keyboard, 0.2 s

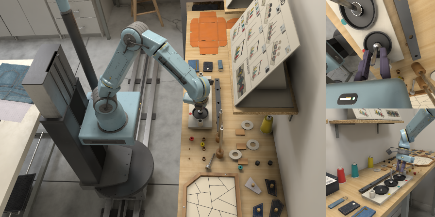R 73 1094 902, 11 96 27, 94 -1 -34, 22. Base. Camera 1169, -8 77 64, 100 10 0

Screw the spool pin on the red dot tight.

> d1 w2 k10 q9 j3
